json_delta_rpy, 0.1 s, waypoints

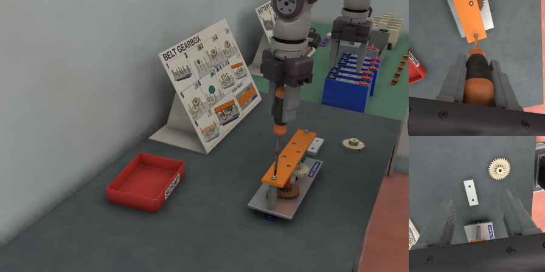R 346 -277 1081, 1 0 -100, -100 0 -1, 60. L 381 177 1118, 0 0 -100, -88 47 0, 30. Base. Camera 127 1055 1541, 38 -79 -47, -90 -45 2

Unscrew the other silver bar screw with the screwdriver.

{"right": {"position": {"x": 0.3, "y": 0.3, "z": -0.1}}, "left": {"position": {"x": 0.4, "y": 1.3, "z": 0.3}, "rotation": {"roll": 0.0, "pitch": 0.0, "yaw": -28.0}, "grip": 0.22}, "base": {"forward": 0.3, "left": -0.5, "turn_left": 0.0}}
